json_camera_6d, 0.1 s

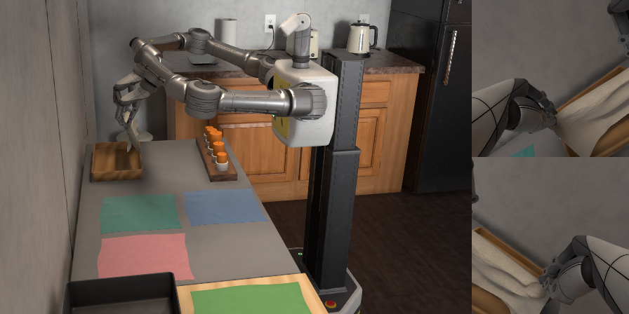R -445 -196 2172, -3 92 38, -98 5 -21, 0, tips 19 51 131, 27 55 136, 5 56 133, -11 51 132. L -387 -124 1997, -4 93 37, 98 -5 21, 0, tips 21 -61 131, 26 -74 136, 6 -68 132, -11 -69 131. Base. Camera 853, 3 -93 -38
{"right": {"position": [-0.445, -0.196, 2.172], "rotation": [0.211, 0.377, -0.902, -0.977, 0.049, -0.209], "gripper": 0.000, "thumb": [0.019, 0.051, 0.131], "index": [0.027, 0.055, 0.136], "middle": [0.005, 0.056, 0.133], "ring": [-0.011, 0.051, 0.132]}, "left": {"position": [-0.387, -0.124, 1.997], "rotation": [-0.212, -0.371, 0.904, 0.977, -0.046, 0.209], "gripper": 0.000, "thumb": [0.021, -0.061, 0.131], "index": [0.026, -0.074, 0.136], "middle": [0.006, -0.068, 0.132], "ring": [-0.011, -0.069, 0.131]}, "base": [0.000, 0.000, 0.000]}

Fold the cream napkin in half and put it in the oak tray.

{"right": {"position": [-0.445, -0.196, 2.173], "rotation": [0.211, 0.379, -0.901, -0.977, 0.049, -0.208], "gripper": 0.000, "thumb": [0.022, 0.078, 0.115], "index": [0.018, 0.030, 0.123], "middle": [0.005, 0.050, 0.130], "ring": [-0.011, 0.052, 0.132]}, "left": {"position": [-0.388, -0.124, 1.998], "rotation": [-0.211, -0.370, 0.905, 0.977, -0.046, 0.209], "gripper": 0.000, "thumb": [0.023, -0.089, 0.113], "index": [0.023, -0.050, 0.127], "middle": [0.006, -0.066, 0.131], "ring": [-0.011, -0.069, 0.131]}, "base": [0.000, 0.000, 0.000]}
